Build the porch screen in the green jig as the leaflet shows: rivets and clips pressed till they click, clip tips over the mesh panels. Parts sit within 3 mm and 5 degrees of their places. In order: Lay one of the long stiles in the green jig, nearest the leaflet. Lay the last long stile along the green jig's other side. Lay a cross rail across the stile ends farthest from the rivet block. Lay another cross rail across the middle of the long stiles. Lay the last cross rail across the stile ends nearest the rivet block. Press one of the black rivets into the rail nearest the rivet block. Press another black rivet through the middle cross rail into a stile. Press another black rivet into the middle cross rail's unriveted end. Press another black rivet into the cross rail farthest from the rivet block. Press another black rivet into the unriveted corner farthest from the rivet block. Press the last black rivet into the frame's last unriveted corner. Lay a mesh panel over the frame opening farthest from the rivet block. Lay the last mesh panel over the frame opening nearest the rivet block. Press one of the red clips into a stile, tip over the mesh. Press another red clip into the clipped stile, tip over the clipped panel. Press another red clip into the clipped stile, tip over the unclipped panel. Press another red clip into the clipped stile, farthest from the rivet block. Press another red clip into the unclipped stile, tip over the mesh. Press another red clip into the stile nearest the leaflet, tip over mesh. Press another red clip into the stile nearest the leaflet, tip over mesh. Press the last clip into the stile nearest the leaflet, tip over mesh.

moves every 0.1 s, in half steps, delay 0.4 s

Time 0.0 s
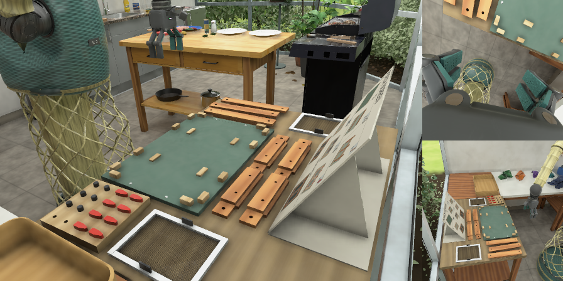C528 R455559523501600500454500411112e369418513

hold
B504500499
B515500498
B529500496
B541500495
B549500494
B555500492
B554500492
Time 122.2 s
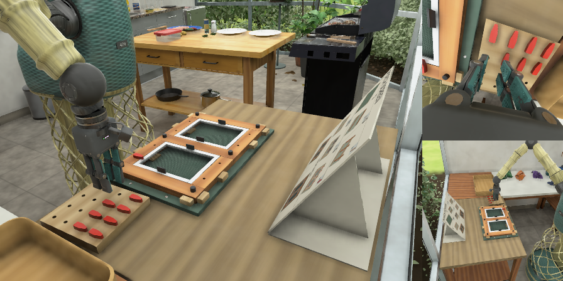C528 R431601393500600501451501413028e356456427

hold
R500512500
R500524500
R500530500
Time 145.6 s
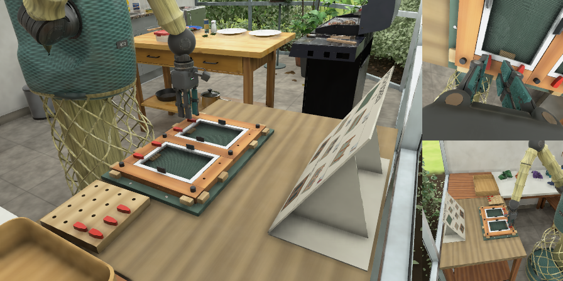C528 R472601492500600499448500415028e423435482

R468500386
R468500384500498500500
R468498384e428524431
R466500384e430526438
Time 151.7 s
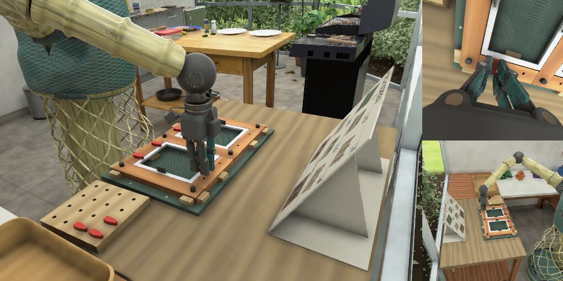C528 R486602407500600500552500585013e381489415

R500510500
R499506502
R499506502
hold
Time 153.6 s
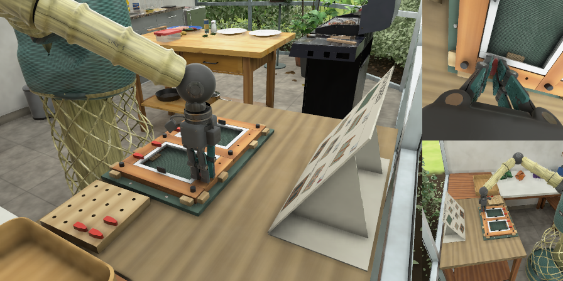C528 R486607407500600500552500585013e382491415

R499500502500500500500
R499498502
R499496502
R500478500500502500500
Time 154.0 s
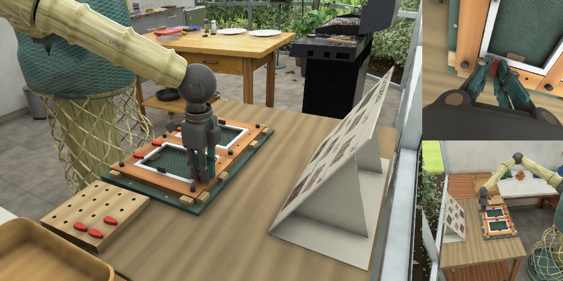C528 R486608407499600500552500586025e382491415

R496460499500508500500
R482458491500524500500e473484498
R466472482500544500500e463484496
R450486469500568500500e455484495
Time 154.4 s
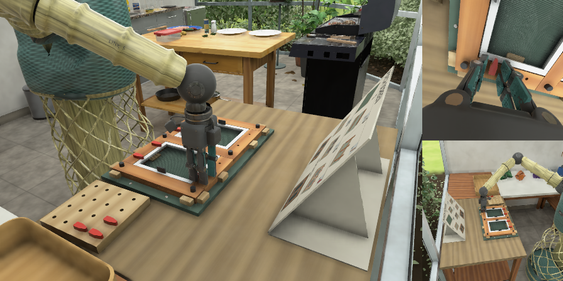C528 R486607407500600500552500585028e382491415

R439496463499582502500e450484495
R433498463499588502500e449482497
R433498463497590501500e449482499
R433498463497592501500
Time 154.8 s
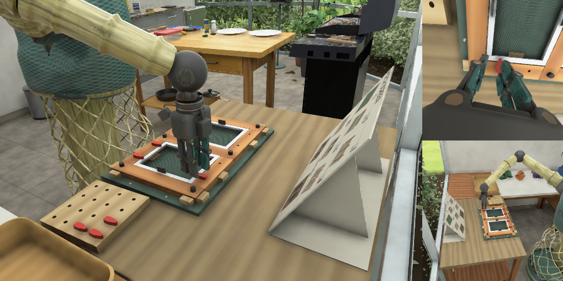C528 R481600404500600500572500569028e376487415

R433498463499590502500
R434498461499590502500e452484501
R433500463500590500500e452488501
R433500463500590500500e455484504
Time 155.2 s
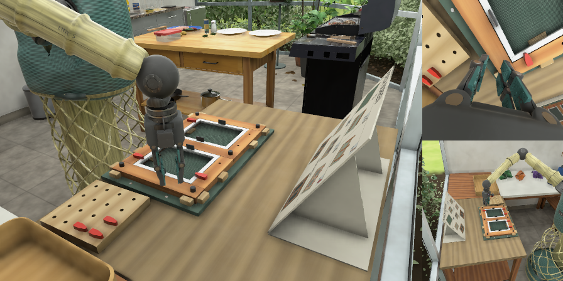C528 R466600396500600500600500508028e365483414

R433498463499590502500e461484506
R436496462499590502500e465482508
R436498462499590502500e467482508
R433498463499590502500e468480509
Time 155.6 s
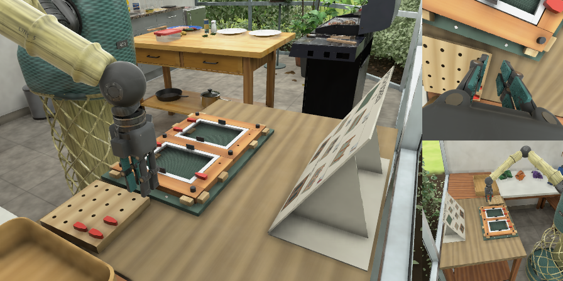C528 R451600387501600501582500442028e354480414

R433498463497590501500e472480511
R437504464497588501500e479480511
R442510466499580502500e488484508
R456514474499560502500e498488506
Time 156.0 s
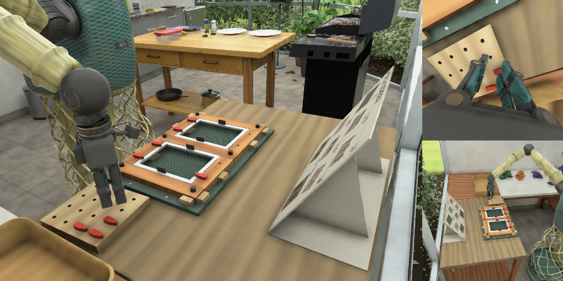C528 R438600380501600501534500406028e344476416

R472514485499538502500e504496501
R487508495499518502500e504500500
hold
R499500502
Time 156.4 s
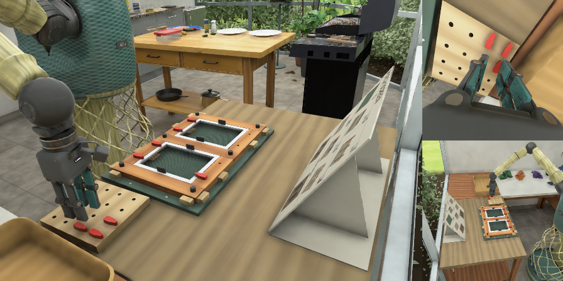C528 R423601371501600500464500407028e339472418

hold
hold
hold
R501510503
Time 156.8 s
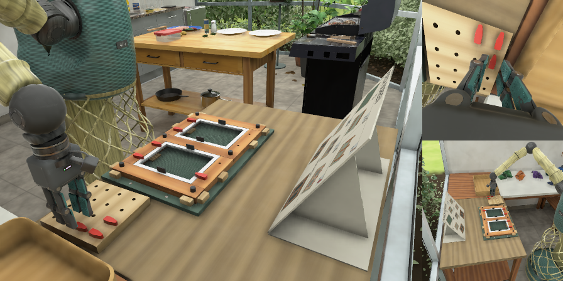C528 R420603369500600500452500412028e339472418

R503524503500502500500
R501530503
R501526503
R501514503
hold
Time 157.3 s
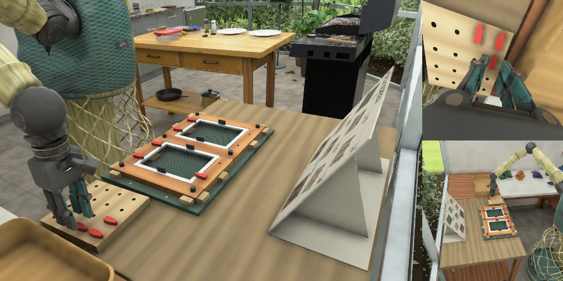C528 R420605369500600500453500412028e339472418

hold
R499498502500500500472
hold
hold
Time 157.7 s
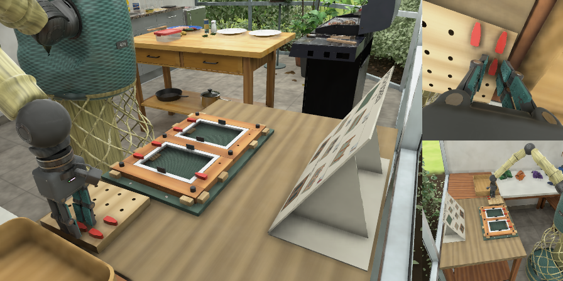C528 R420610369500600500452500412028e342474417

hold
hold
hold
R500476500
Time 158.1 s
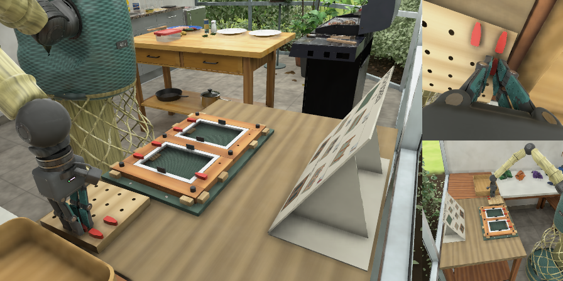C528 R420610369500600500452500412013e342474417

R501454503500498500500e481482510
R508450507500492500500e484484509
R518464516500482500500e493490506
R540482529500456500500e509500499
R562496544502430501500e523512492
R575500555502416501500e534516490
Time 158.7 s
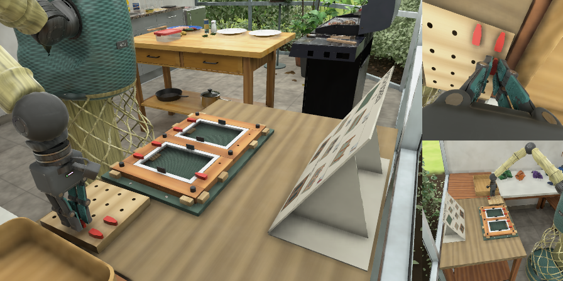C528 R420605369500600500452500412013e340472418

R581500562501408498500e538518491
R583498563501404498500e542518493
R583498563501404498500e546518492
R583498563501404498500e550516494
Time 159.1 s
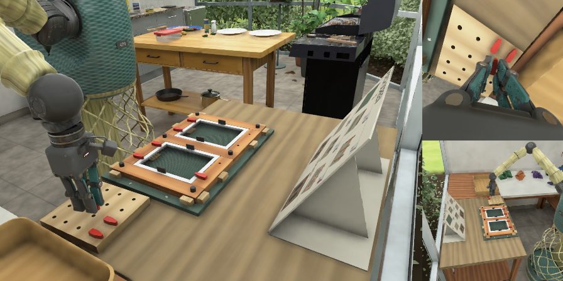C528 R427600374500600500476500403013e342472418

R583500563501402498500e553518495
R583500563501402498500e557518497
R583500563503404499500e558518499
R583498561503404499500e562520501
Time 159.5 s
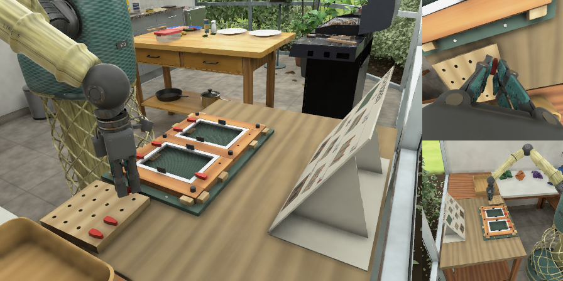C528 R447600389499600500553501415013e352476416

R582500560501404498500e561520503
R582500560501402498500e564518506
R582500560503404499500e565520509
R580504559503406499500e565524509
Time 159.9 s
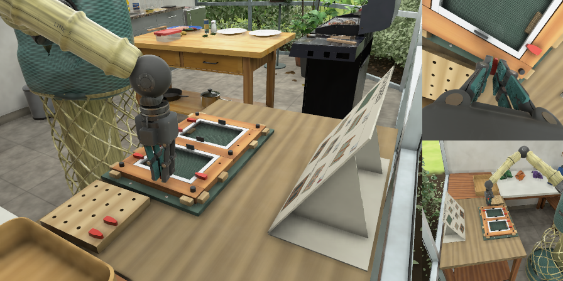C528 R463600401499600500594501466013e365479416

R575508555501412498500e563524510
R557508542501434498500
R535504527501458498500
R515500512501480498500
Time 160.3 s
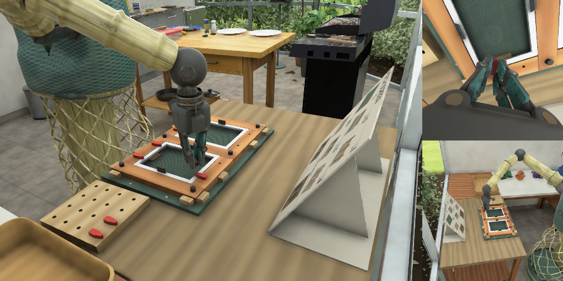C528 R483600415499600500588501547013e380483417

hold
hold
R501510498
R501520498
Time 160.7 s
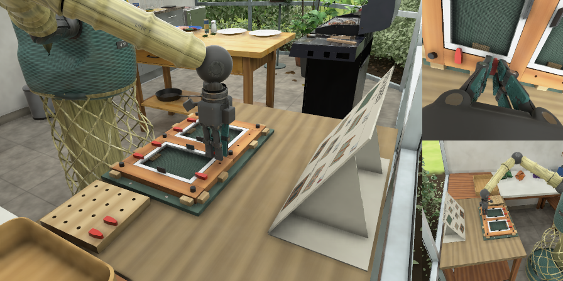C528 R496602424499600500554501584013e391487419

R500520500
R501510503
R501506503
R499504502
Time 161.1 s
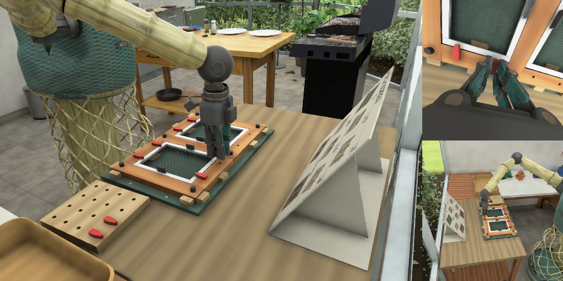C528 R497603424500600500552500585013e392488419

R500504500
hold
hold
hold
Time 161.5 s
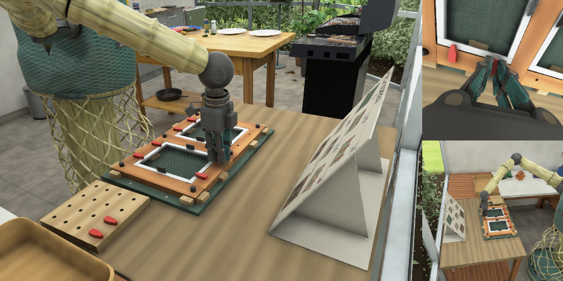C528 R497606424500600500552500585013e393489419

R499504502
R499512502
R500514500
R500518500
hold
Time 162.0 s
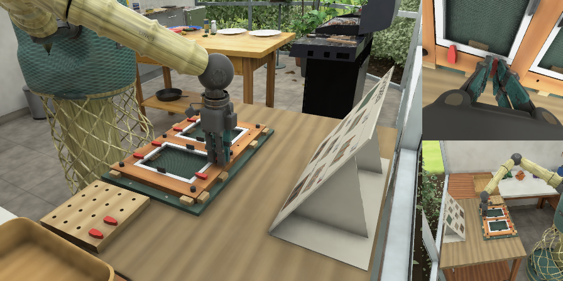C528 R497606424500600500552500585013e393489419

R500518500
hold
hold
R500510500
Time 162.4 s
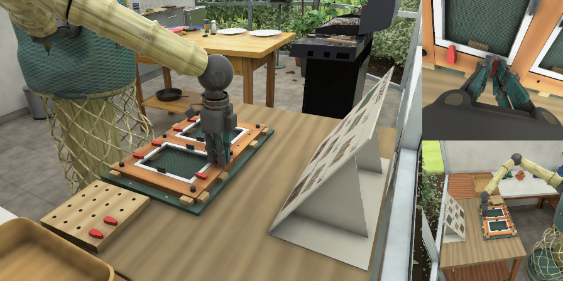C528 R497607424500600500552500585013e394490419

R500502500502500501515
hold
hold
hold
R499494502
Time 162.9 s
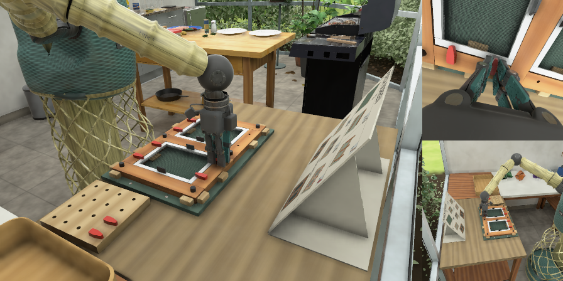C528 R497607424500600500552500585013e394489419

R500478500e490494498
R495460496500506500500e484488498
R482460486498526499500e473478498
R469472475498546499500e467478496
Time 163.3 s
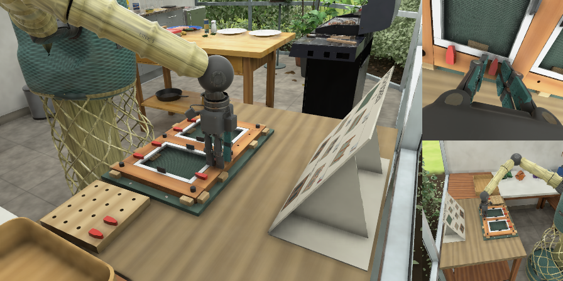C528 R497607424500600501552500585028e393490419

R455486463499566502500e459478495
R444496452501582503500e454482492
R439500448500590500500e449482493
R436498449498590499500e450480495
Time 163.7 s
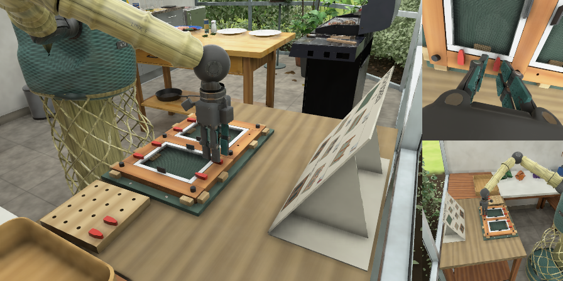C528 R494600422500600500563500577028e389487419

R436498449499590502500e452482496
R438498450499590502500e456482498
R441500449499590502500e458482498
R439500448499590502500e461480502
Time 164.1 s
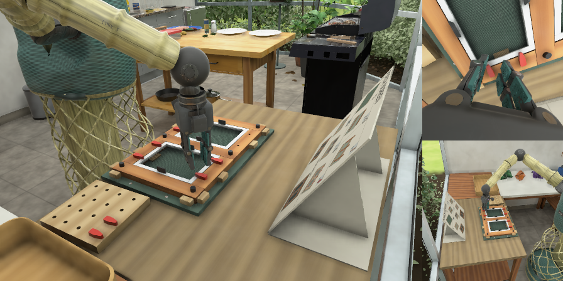C528 R481600411501600500597499525028e379482417

R439498448499590502500e461482502
R438498450499592502500e463482502
R438498450497592501500e465480506
R440498451497590501500e469480507
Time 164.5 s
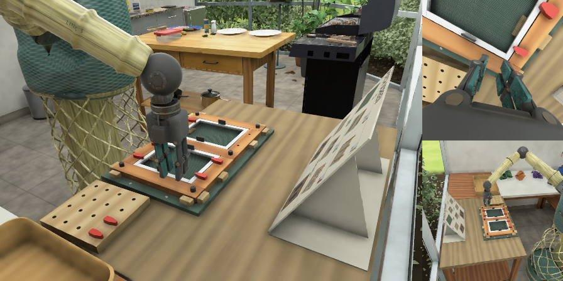C528 R469600401500600501594500465028e368479416

R438498450499590502500e474480507
R438500450499588502500e478480506
R442506451499586502500e484484507
R445510455499580502500e491488507
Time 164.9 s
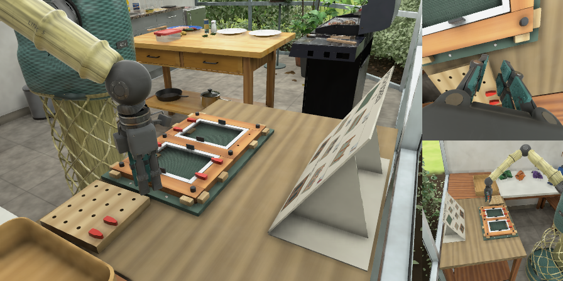C528 R454600388501600500541500409028e360475417

R459514467499560502500e499494504
R476514480499538502500
R488508491499518502500
hold
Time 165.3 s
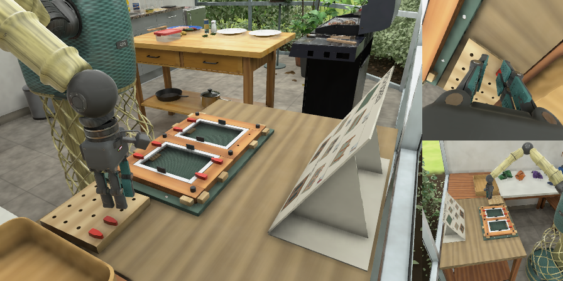C528 R442600378500600501483501402028e354471418

hold
hold
hold
hold
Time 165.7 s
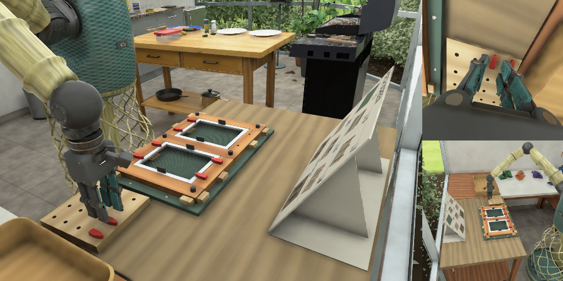C528 R435603373500600501452500412028e354470419

R501512503
R501524503498502499500
R500530500
R500528500
hold
R499502502
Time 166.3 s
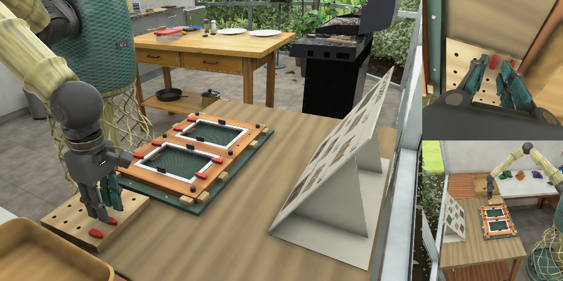C528 R435603373500600500452500412028e355471418

R499498502500500500472
hold
hold
hold
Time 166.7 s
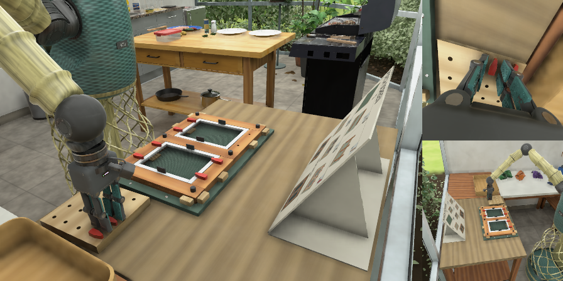C528 R435610373500600500451500413028e357473418

hold
hold
R501476503
R501454503e479480509
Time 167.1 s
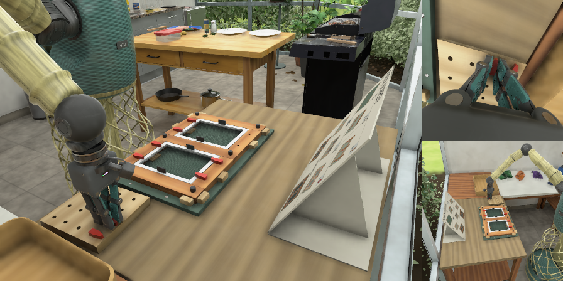C528 R435610373500600500451500413013e357473418

R507450509500492500500
R516464519500480500500
R540482540500456500500
R562496561500430500500e523508496
R576500575500414500500e532514495
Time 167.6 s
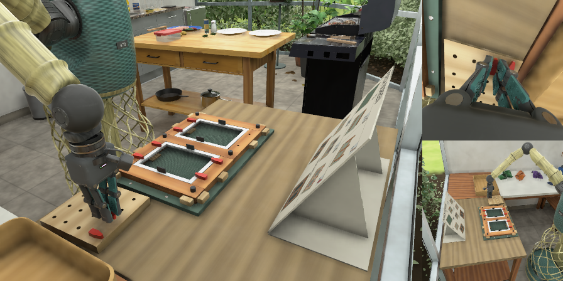C528 R435605373500600500451500413013e355471419

R581498584502406501500e538516496
R583498584503404499500e543518495
R583500584501404498500e546518497
R582500586501402498500e551516501
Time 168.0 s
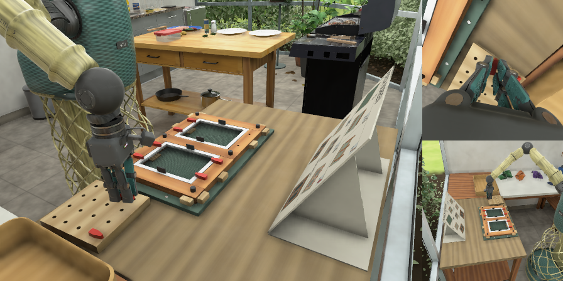C528 R446600383500600500492500400013e356469419

R581500584501404498500e555518502
R581500584503404499500e557520503
R582498586503402499500e562522505
R581500584501404498500e563518510
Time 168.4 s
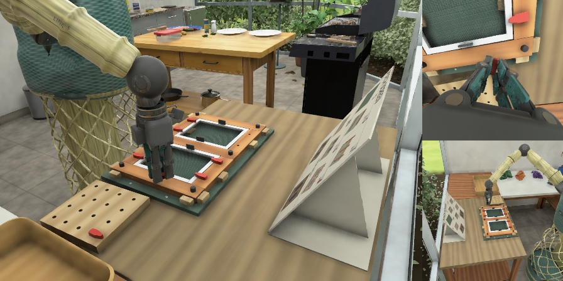C528 R462600399499600500553500415013e367473419

R582500582501402498500e567522511
R580498581503404499500e568524514
R581500579503406499500e569526516
R579506578501406498500e570528519
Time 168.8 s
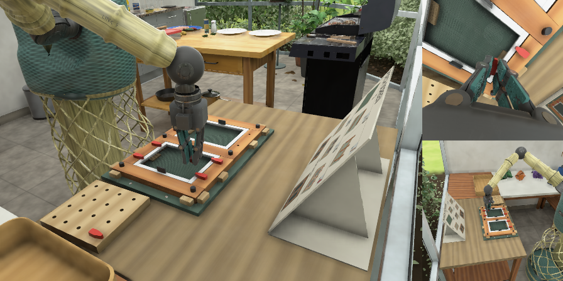C528 R482600420500600500599500483013e380476420

R572510574501412498500e567528520
R553508555501434498500e548524515
R534504533501458498500e529520507
R514500514501480498500e512508503
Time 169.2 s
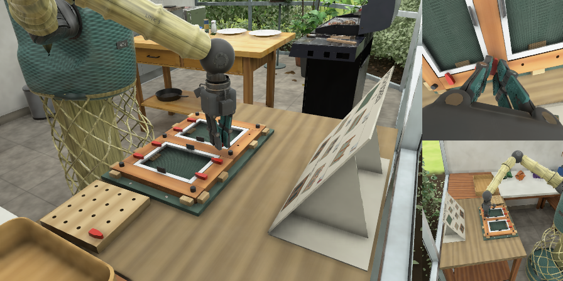C528 R500600437500600500584500554013e396481423

hold
R500500500
hold
R499502502
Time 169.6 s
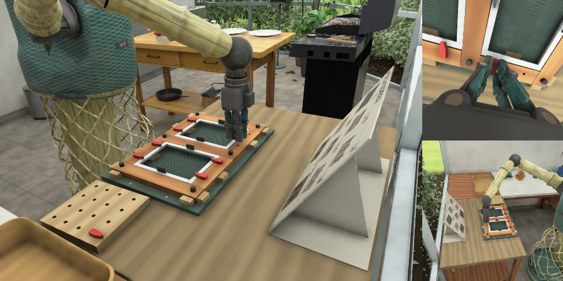C528 R511602448500600500553500585013e408487427

R499510502
R500520500
R502518501
R502510501
R500506500
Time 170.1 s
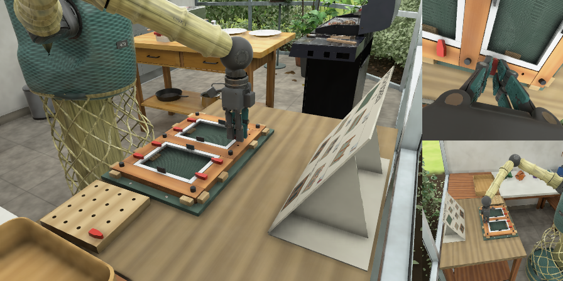C528 R511602448500600500552500585013e408487427

R499506502
hold
hold
hold
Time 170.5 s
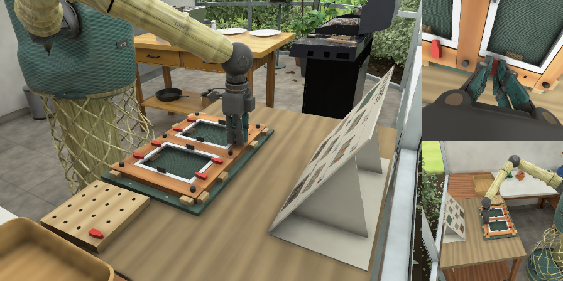C528 R511606448500600500552500585013e409488427

R500506500
R500512500
R499514502
R499518502
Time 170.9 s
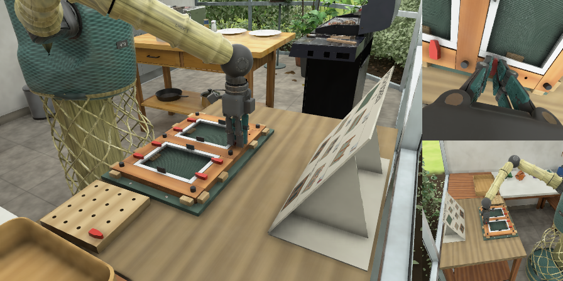C528 R511607448500600500552500585013e410489427

hold
hold
R500510500
R500504500501500503515
